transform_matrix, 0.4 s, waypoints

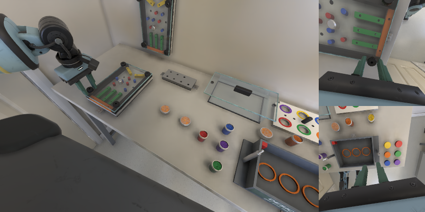R 373 -366 182, 0 0 -100, 0 -100 0, 26. L 431 431 54, 0 0 -100, -99 14 0, 33. Base. Camera 210 30 429, 55 24 -80, 40 -91 0
right matrix: 1.000 0.000 0.004 0.373 0.000 -1.000 0.000 -0.366 0.004 0.000 -1.000 0.182; gripper: 0.026
left matrix: -0.144 -0.990 -0.001 0.431 -0.990 0.144 0.000 0.431 0.000 0.001 -1.000 0.054; gripper: 0.033
base: 0.000 0.000 0.000

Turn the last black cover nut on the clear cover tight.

right matrix: 1.000 0.000 0.000 0.372 0.000 -1.000 0.000 -0.367 0.000 0.000 -1.000 0.182
left matrix: 0.729 -0.684 0.000 0.431 -0.684 -0.729 -0.001 0.431 0.000 0.001 -1.000 0.055
base: 0.001 0.000 0.000
